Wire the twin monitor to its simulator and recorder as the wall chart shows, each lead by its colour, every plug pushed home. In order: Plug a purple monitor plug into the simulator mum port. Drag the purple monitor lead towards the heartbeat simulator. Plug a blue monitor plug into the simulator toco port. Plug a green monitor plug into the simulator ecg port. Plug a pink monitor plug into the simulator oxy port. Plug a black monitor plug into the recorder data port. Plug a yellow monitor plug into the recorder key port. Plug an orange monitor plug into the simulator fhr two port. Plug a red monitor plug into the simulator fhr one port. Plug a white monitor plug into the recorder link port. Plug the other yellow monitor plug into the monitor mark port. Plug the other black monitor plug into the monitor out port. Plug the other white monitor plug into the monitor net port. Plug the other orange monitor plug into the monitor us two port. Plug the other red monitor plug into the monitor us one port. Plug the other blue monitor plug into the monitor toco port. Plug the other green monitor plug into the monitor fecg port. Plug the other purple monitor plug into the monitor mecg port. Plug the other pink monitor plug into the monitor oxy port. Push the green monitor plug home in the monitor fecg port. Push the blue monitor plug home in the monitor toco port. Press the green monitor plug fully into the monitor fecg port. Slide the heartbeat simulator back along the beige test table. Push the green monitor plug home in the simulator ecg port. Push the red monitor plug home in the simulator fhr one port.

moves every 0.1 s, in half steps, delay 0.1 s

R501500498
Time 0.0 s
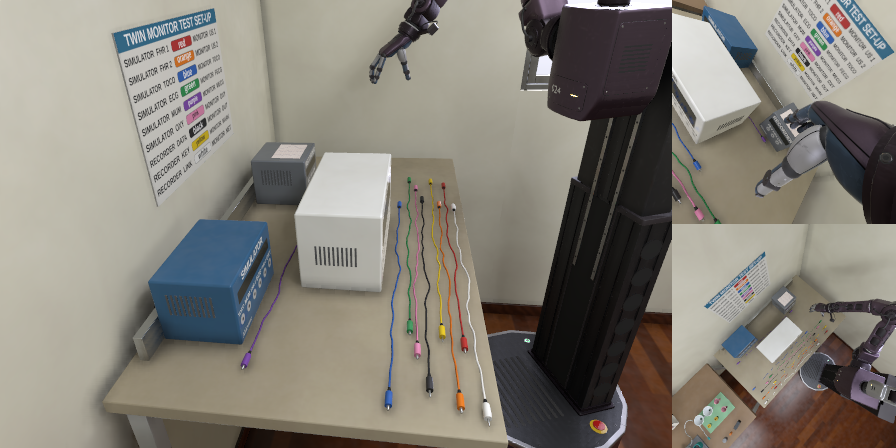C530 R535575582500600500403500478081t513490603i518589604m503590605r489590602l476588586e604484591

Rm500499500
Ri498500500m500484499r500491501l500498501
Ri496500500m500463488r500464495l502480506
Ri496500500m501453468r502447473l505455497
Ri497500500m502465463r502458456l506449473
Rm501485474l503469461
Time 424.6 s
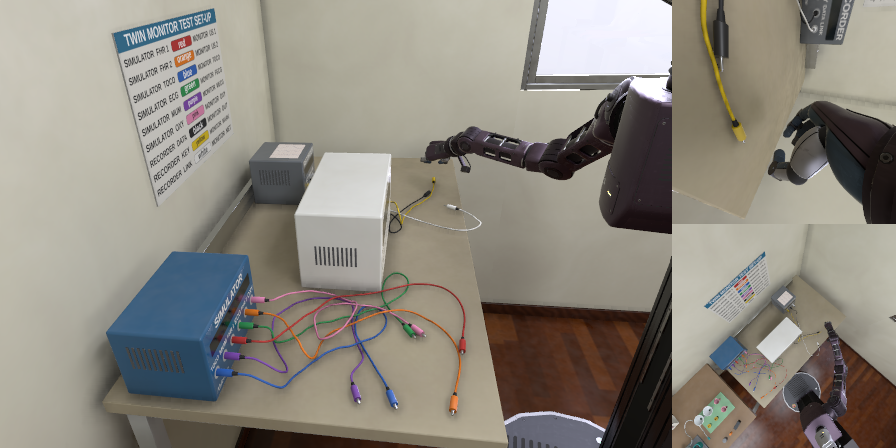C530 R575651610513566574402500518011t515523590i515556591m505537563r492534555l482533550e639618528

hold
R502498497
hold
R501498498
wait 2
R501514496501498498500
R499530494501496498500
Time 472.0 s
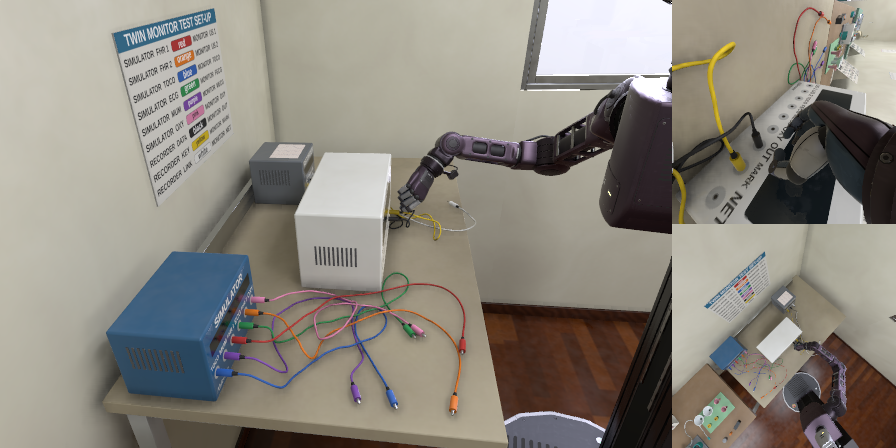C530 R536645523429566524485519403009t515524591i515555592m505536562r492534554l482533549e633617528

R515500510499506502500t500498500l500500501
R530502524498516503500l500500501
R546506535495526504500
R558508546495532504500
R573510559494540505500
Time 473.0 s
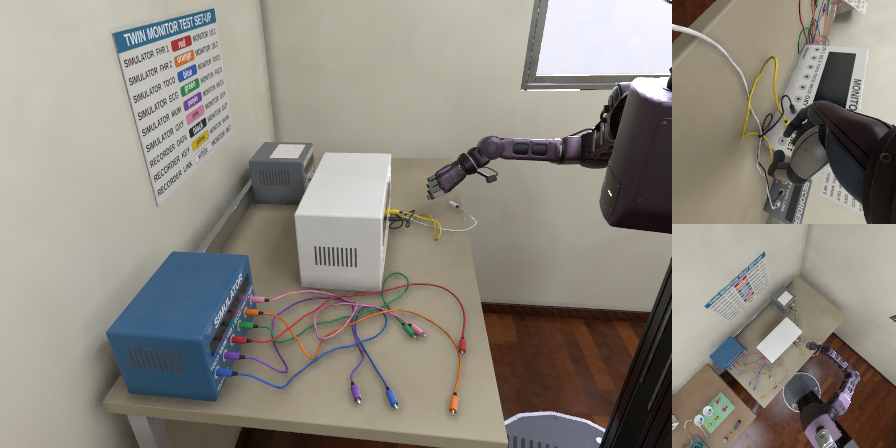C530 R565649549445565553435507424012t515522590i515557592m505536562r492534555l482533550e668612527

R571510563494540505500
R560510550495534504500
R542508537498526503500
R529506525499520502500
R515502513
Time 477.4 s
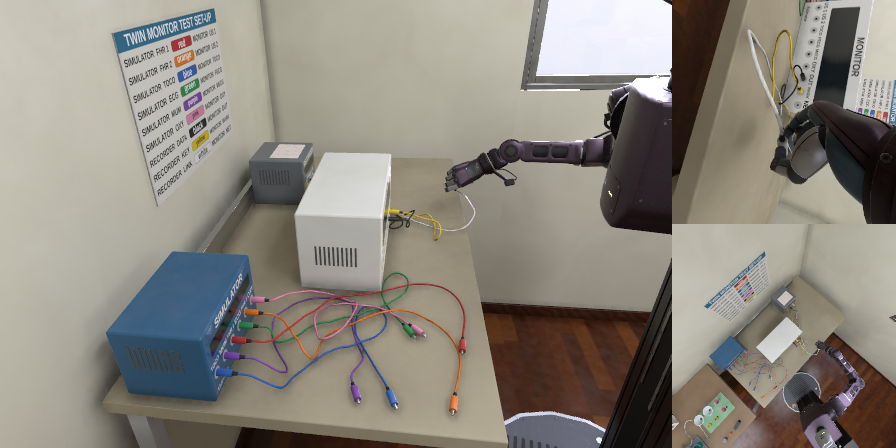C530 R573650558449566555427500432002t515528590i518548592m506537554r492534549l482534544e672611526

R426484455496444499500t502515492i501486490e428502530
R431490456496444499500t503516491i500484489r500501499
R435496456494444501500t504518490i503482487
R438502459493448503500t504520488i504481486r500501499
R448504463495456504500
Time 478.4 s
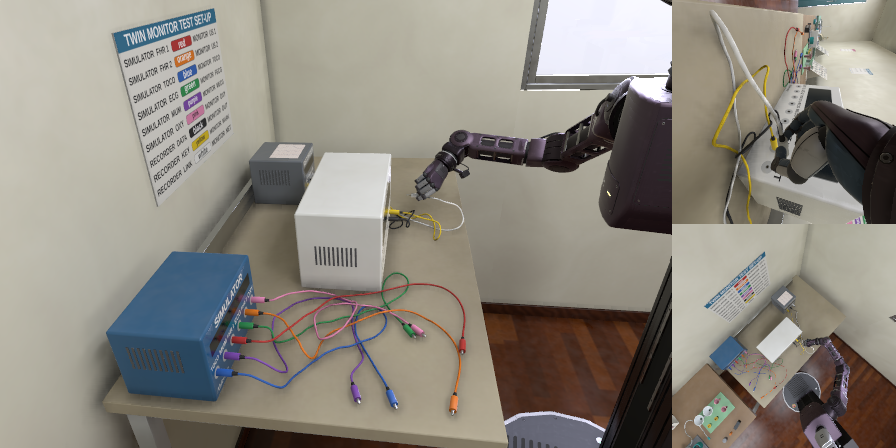C530 R549649541426567508485495401003t515528590i515548592m506538552r492536546l482535542e641615530

R500498500
hold
R499498494 B500499500
R500498490 B501497500
R502500487 B502495500
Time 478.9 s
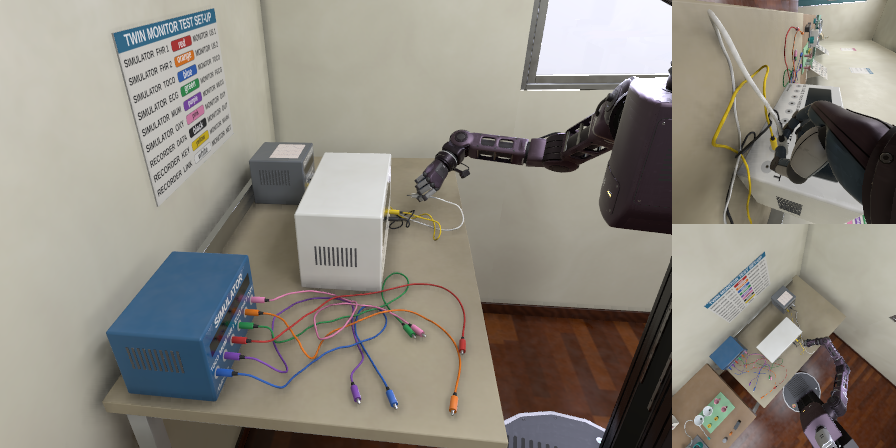C530 R549649541427567508484495401003t515528590i517548592m506539552r492536546l482536542e641615531

R500500486 B503493500
R501500481 B503491501
R500498476 B504489501
R501498474 B504488500
R501500471 B504487500
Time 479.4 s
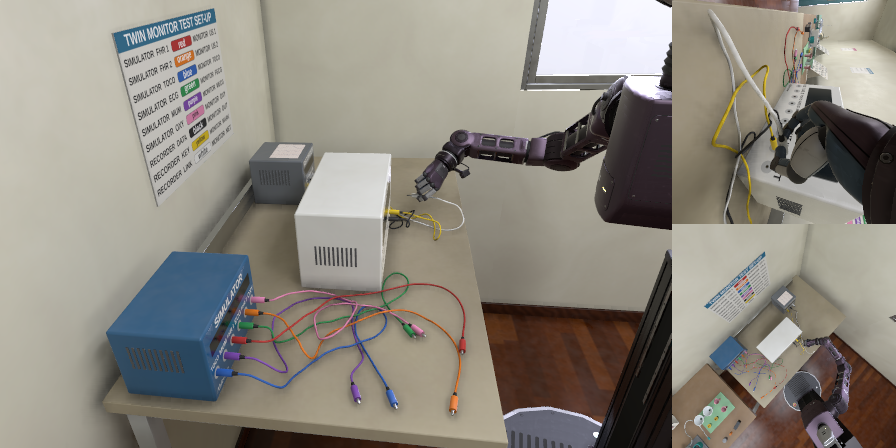C530 R549649541427567508484495401003t515528590i517548592m506539552r492536546l482536542e643616535

R500500468 B505486501
R500500466 B506485501
R499498467 B506485501
R500500466 B505485501
R501498464 B505485500
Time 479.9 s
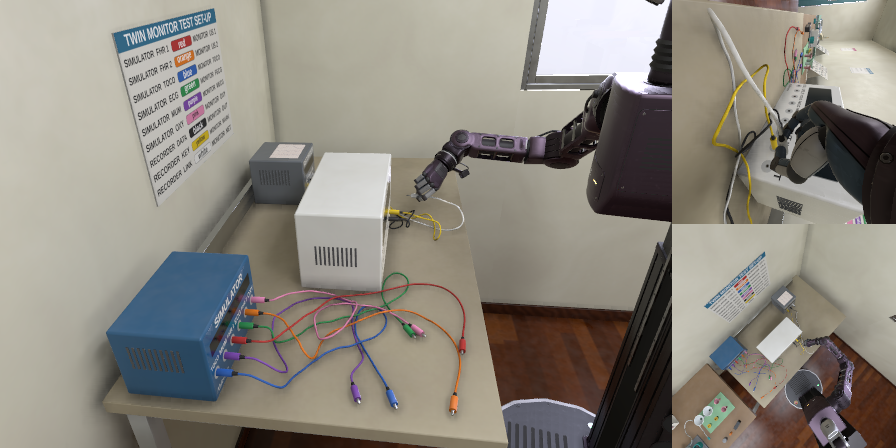C530 R549649541427567508485495401003t515528590i517548592m506539552r492536546l482536542e645618542

R503498465 B505485500
R502500467 B505485501
R500500468 B505486501
R500500473 B505487500
R501498474 B504489500
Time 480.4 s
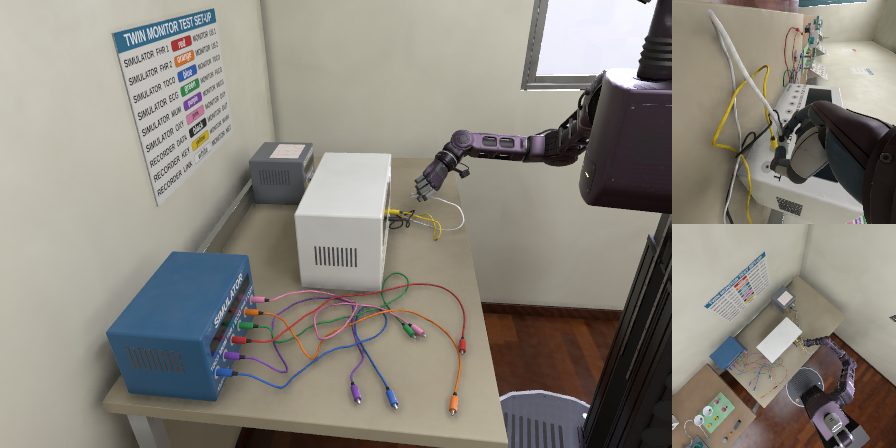C530 R549649541427567508485495401003t515528590i517548592m506539552r492536546l482536542e647619549

R500498476 B504490501
R499498480 B503492501
R499500484 B502493500
R500500490 B501496500
R501498491 B501497500
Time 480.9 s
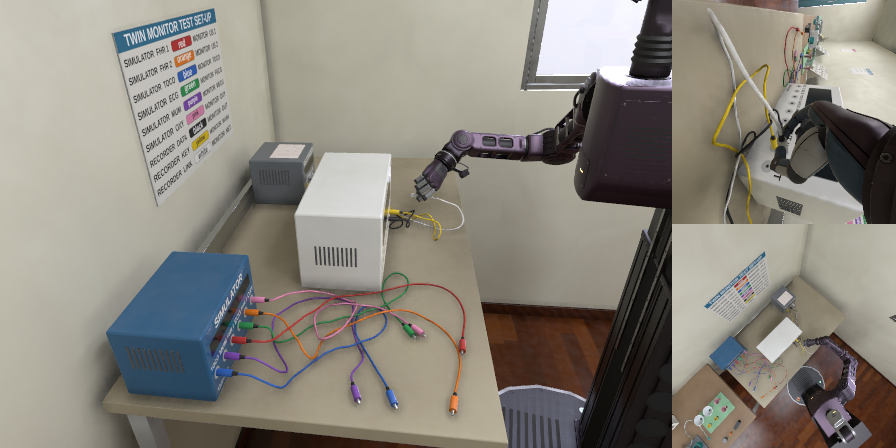C530 R549649542426567508485495401003t515528590i517548592m506539552r492536546l482536542e648619553

hold
hold
hold
R491510499499502494500
R480522501498502489500
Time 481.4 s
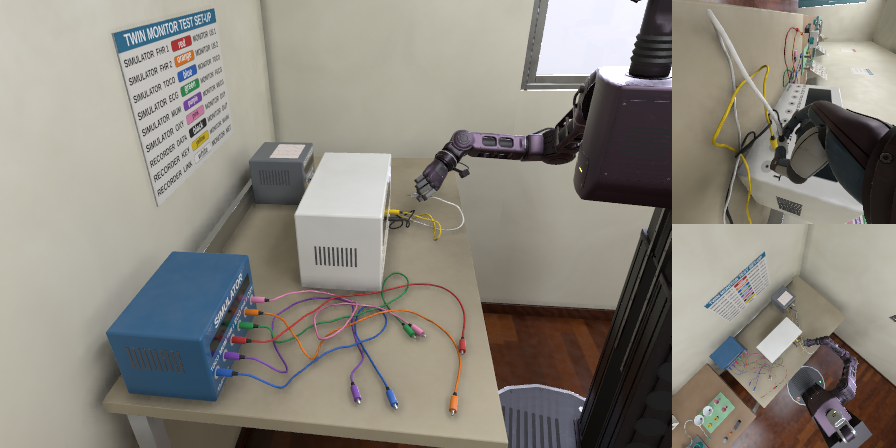C530 R549649541427568508484495401003t515528590i517548592m506539552r492536546l482536542e647620553

R470528501
R469530502501500496500
R473526503t503510495i500490494
R479518502t503509496i500491495
R488510499500502500500
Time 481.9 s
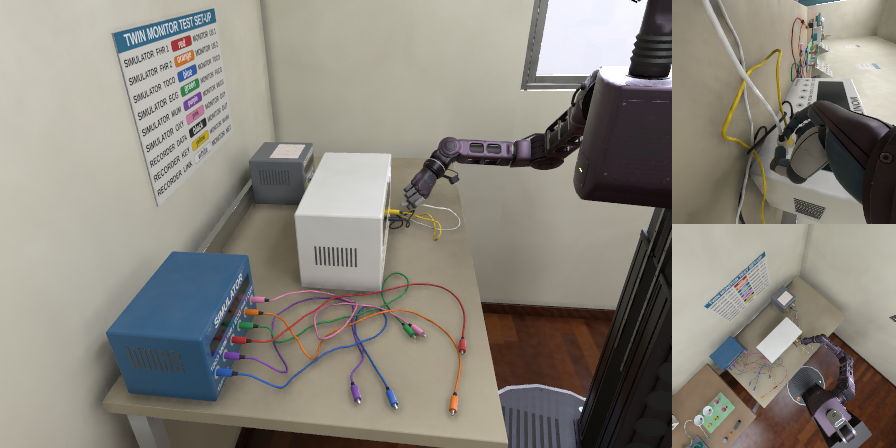C530 R542657542430571507484495401004t517527590i515548592m506539552r492536546l482536542e638622550

Rt501510495
hold
Rt500510495
hold
hold
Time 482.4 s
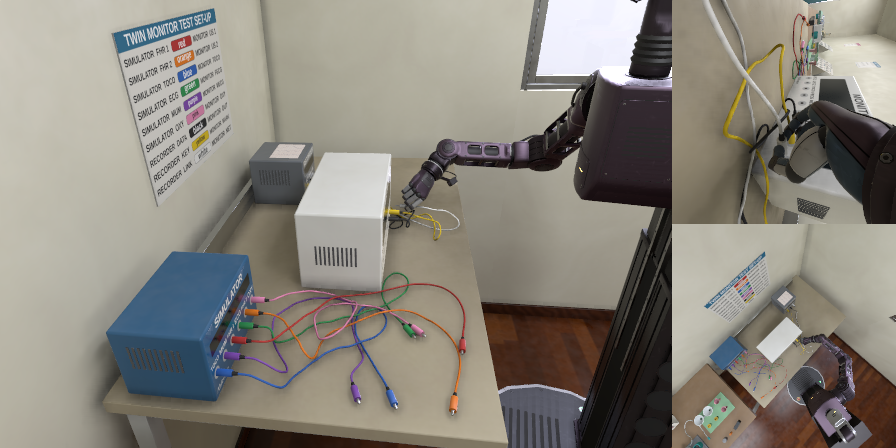C530 R541657542431572508483495402003t517527590i516548592m506539552r492536546l482536542e638623550

R501498498
R503498500
hold
hold
hold
R490500503500488500500
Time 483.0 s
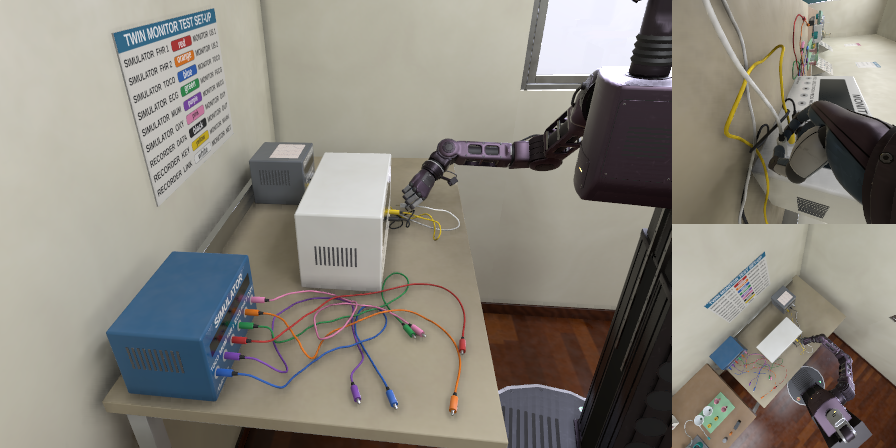C530 R542657542431572508483495402004t517527590i516548592m506539552r492536546l482536542e638623550

R484498506500478503500
R482498502500482503500
R485500497500494500500
R489500492
R490500493
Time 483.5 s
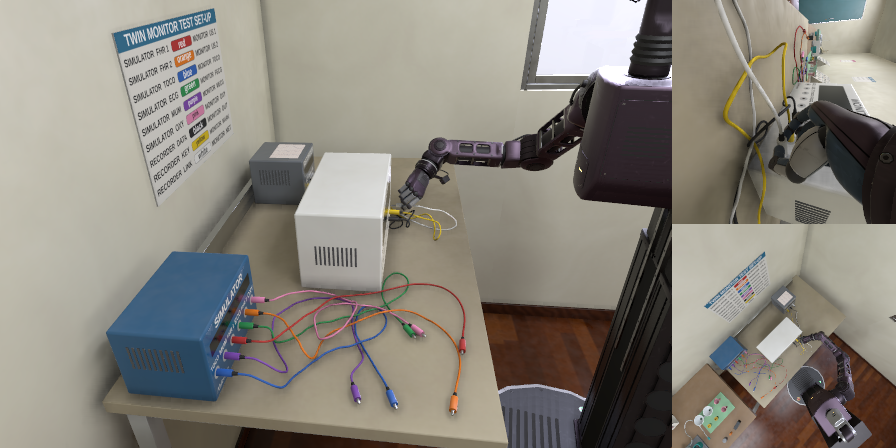C530 R538657543429571500494494400004t517527590i516548592m506539552r492536546l482536542e631622550

R491500499
R490498503t499510495
R490498503
R490498503t499512494i502490494m500499501
Rt499514493i502488493
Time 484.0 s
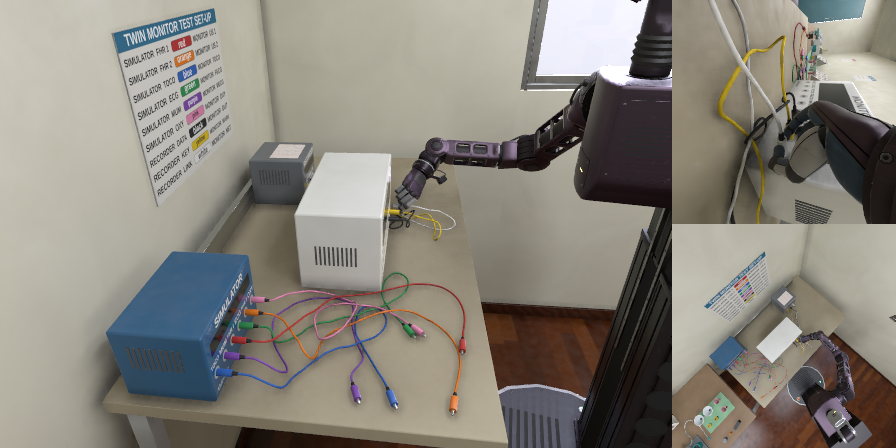C530 R536657543430571500494494400003t517527590i517548591m506538552r492536546l482536542e629622550

Rt499516491i500486491
Rt500518490i498485490
Rt502519489i503483488
R496498499t502520487i504482487
hold
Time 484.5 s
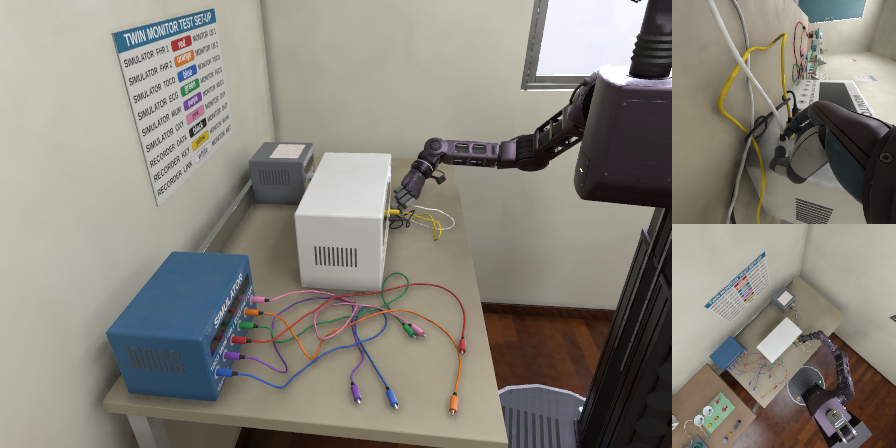C530 R536657543430571500494494400003t516528590i516548592m506538553r492536546l482536542e629622549

R493498500
R491498499500504500500
R490498500
R489498502499502502500
R489498505487500505500
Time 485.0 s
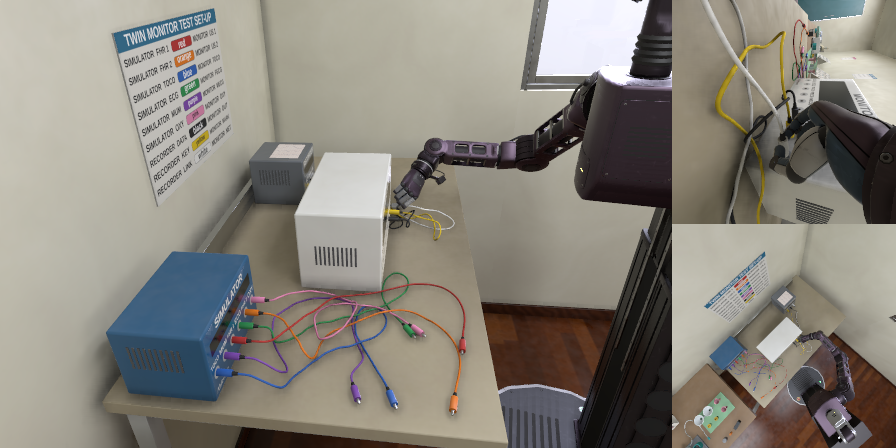C530 R535657543430571501493494400002t517528590i515548592m506538553r492536546l482536542e628622549

R489498505474500506500
R489498505465502507500
R489498505464502506500
R489498505464502506500t499518489e473500493
R489498505469502505500e473494500
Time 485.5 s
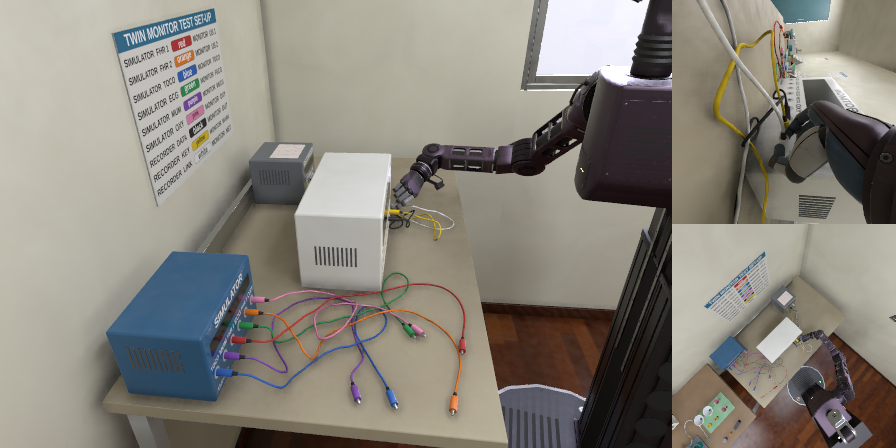C530 R535657543427566483494469405002t518529590i515548592m506538553r492536546l482536542e624624546

R487498505493502503500e488490506
R486498502518502498500
R486498502533502494500
R486496502536502494500
R486496502538502495500
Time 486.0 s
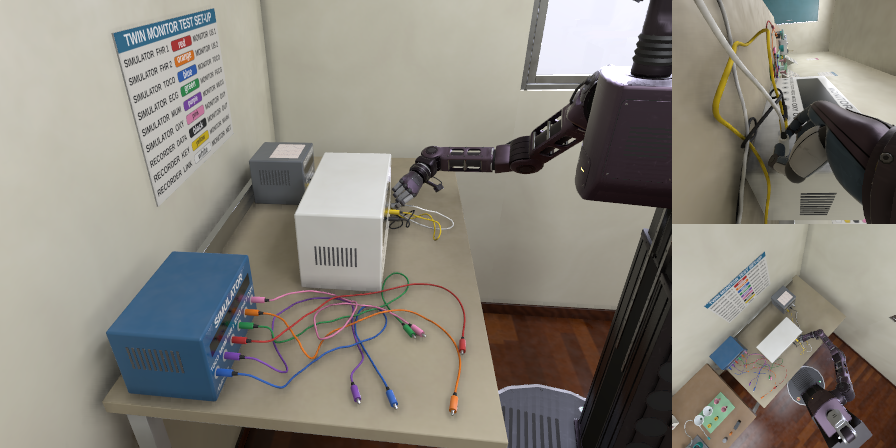C530 R534657543428568488493475403002t518529589i515548592m506538553r492536546l482536542e626622549

R486496502532500496500
R488496504507500500500
R487496505486502502500
R488496504496502502500
R489496502517502500500t497518490i504481486
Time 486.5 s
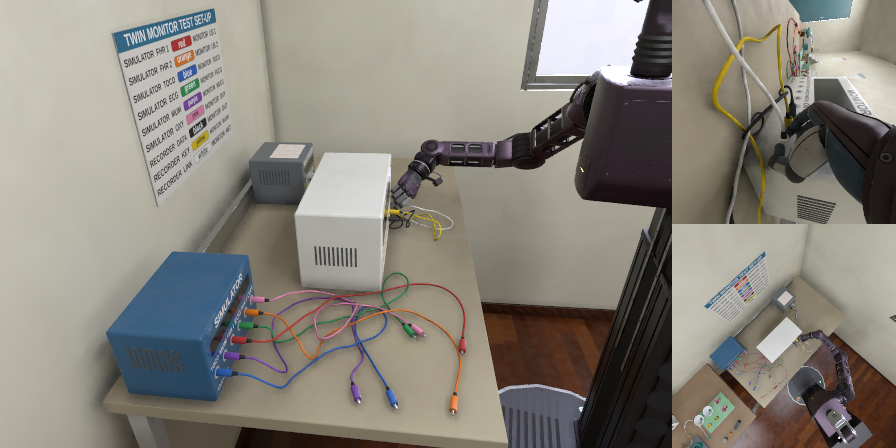C530 R533657543429570494493485401002t518529589i515548592m506538553r492536546l482536542e626621550

R492496501518502498500
R494498501
R498498499
R501498496
hold
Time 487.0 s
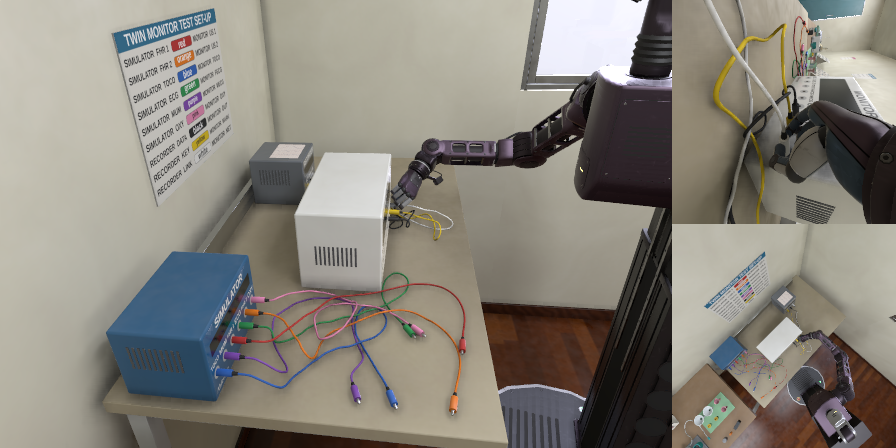C530 R534658543429571501492494400001t517529589i516548592m506538553r492536546l482536542e628620551

hold
R500496497t499514492i503486490
R498496499t499505498i501495497
Rt500499500i500501500
R498494499t500497500i500503500
R500484500t500495500i500504500
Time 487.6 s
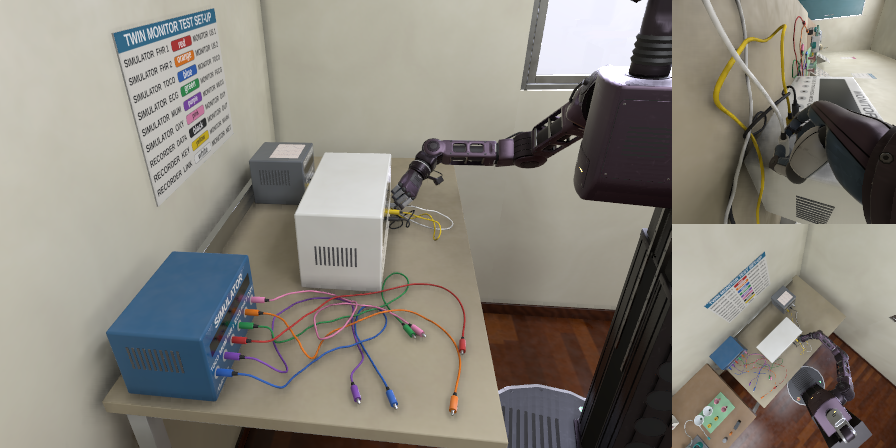C530 R534657543429571501492494400004t517527590i516550592m506538553r492536546l482536542e628620551

R503472500t498495500i499506499m500499504r500499503l500499503
R512460496501500498500t498497501m500499506l501498504
R519454494t498500501i499502500m500499506r500498506l501497504
R522458493m500500505r500499503l500499504
R521468495r500498503e524482517
